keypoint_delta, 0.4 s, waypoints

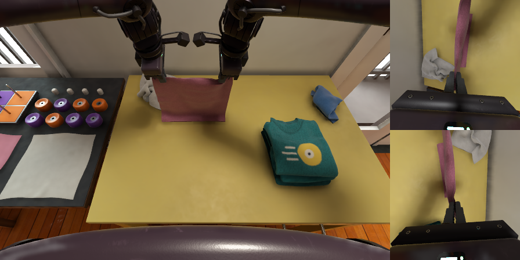R 86 398 463, -7 96 28, 0 -28 96, 3. L -102 398 463, 8 96 28, 0 28 -96, 4. Base. Head 0 56. Camera 1416, 0 83 55, 100 0 0

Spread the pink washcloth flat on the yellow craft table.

R502539455497494521497494511 L498539454503495523503494513 B500500500
